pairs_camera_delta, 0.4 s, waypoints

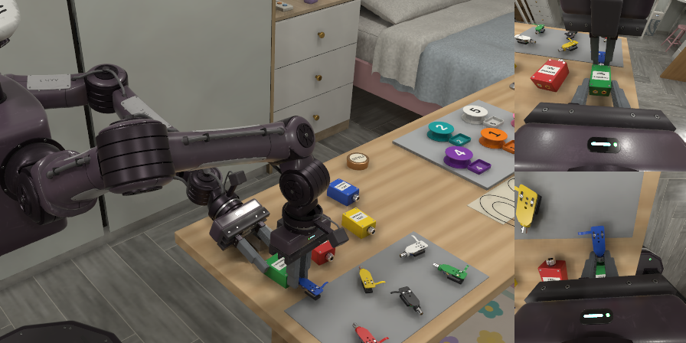R 74 194 1150, -2 85 52, -72 35 -60, 14. L 28 167 1189, 65 67 -36, -72 37 -59, 40. Camera 803, 0 -84 -54

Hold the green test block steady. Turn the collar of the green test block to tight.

R: position x=+1 y=-1 z=+2 rotation rx=-12.8 ry=-2.6 rz=+12.2 grip=-4 | L: position x=+0 y=+0 z=+1 rotation rx=+0.0 ry=-0.2 rz=+0.1 grip=-5
